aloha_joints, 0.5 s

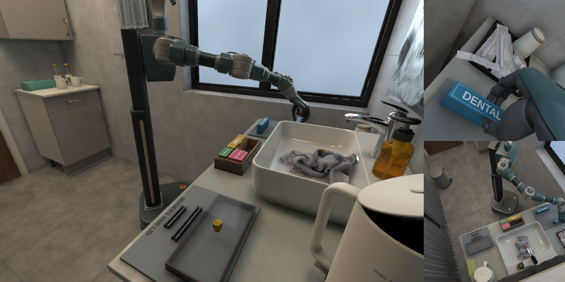R joints 79 27 -99 44 55 -61 79, 751 -289 64, -1 0 -100, 70 -71 0, 23, tips 15 27 124, 23 66 126, 7 66 125, -10 38 59, -21 40 53. Torso joints 714. Base. Camera -28 -1190 426, 26 87 -42, 96 -28 0
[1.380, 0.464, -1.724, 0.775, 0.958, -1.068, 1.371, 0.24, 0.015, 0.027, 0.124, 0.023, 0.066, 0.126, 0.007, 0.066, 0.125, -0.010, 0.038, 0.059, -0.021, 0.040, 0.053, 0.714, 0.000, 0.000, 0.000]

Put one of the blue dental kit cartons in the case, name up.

[1.498, 0.537, -1.722, 0.916, 0.994, -1.183, 1.354, 0.09, 0.016, 0.037, 0.122, 0.023, 0.060, 0.124, 0.007, 0.062, 0.124, -0.010, 0.038, 0.059, -0.021, 0.040, 0.053, 0.716, 0.000, 0.000, 0.000]
